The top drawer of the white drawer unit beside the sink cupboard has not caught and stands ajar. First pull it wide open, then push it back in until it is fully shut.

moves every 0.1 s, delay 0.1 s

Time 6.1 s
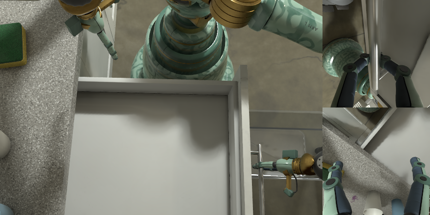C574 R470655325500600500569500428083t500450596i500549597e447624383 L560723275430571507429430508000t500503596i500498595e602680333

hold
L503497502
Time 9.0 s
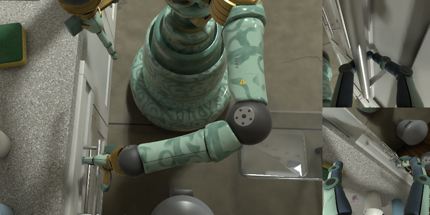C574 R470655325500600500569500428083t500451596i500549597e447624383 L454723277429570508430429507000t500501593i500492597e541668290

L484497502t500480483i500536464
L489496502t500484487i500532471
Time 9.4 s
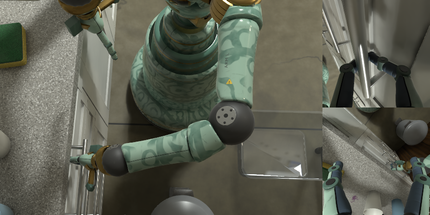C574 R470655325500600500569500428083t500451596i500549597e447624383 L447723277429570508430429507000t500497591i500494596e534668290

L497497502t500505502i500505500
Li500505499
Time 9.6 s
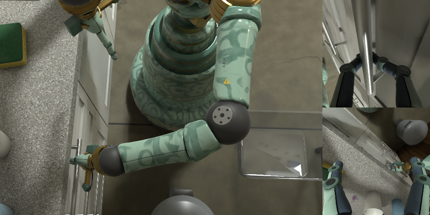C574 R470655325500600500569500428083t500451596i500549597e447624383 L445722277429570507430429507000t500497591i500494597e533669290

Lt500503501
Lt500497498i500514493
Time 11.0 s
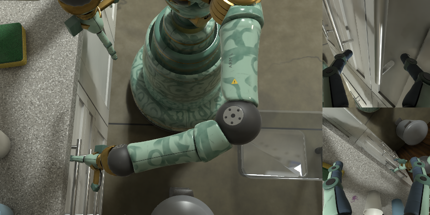C574 R470655325500600500569500428083t500451596i500549597e447624383 L452722277429570507430429507061t500537595i500465598e541668290

L540492500t500498501e537494503
L544487500
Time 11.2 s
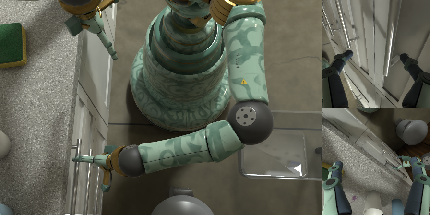C574 R470655325500600500569500428083t500450596i500549597e447624383 L458721276429570507430429507060t500536595i500465597e545668290

L540481501i500501500
L533479501
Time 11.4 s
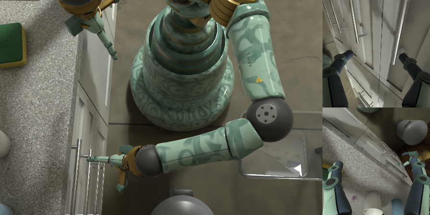C574 R470655325500600500569500428083t500451596i500549597e447624383 L467719276429570507430429507059t500535596i500465597e554666292

L522481501
L513486501
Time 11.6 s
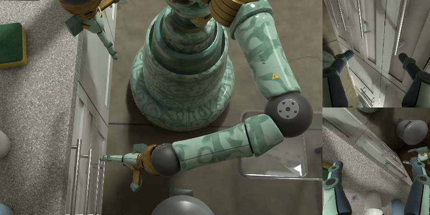C574 R470655325500600500569500428083t500451596i500549597e447624383 L475715276429570507430429507058t500535596i500466597e562666294

L506493501
L502497501
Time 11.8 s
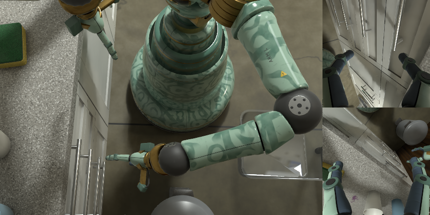C574 R470655325500600500569500428083t500450596i500549597e447624383 L478712276429570507430429507058t500535596i500466597e565666295

hold
hold
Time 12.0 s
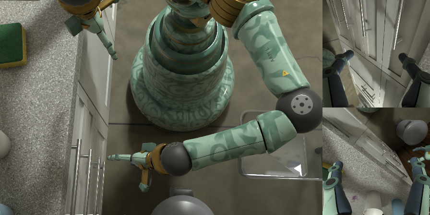C574 R470655325500600500569500428083t500451596i500549597e447624383 L478711276429570507430429507058t500535596i500466597e566666295

hold
hold
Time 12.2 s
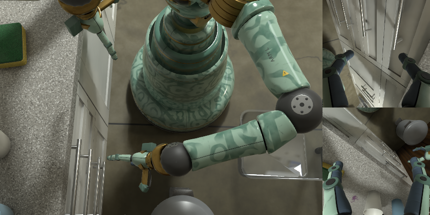C574 R470655325500600500569500428083t500451596i500549597e447624383 L478711276429570507430429507058t500535596i500466597e566666295

hold
hold
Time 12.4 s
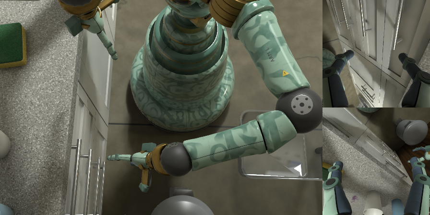C574 R470655325500600500569500428083t500451596i500549597e447624383 L478711276429570507430429507058t500535596i500466597e566666295

hold
hold
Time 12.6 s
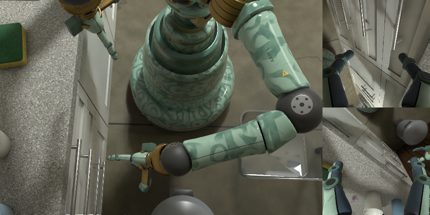C574 R470655325500600500569500428083t500450596i500549597e447624383 L478711276429570507430429507058t500535596i500466597e566666295

hold
hold
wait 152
done
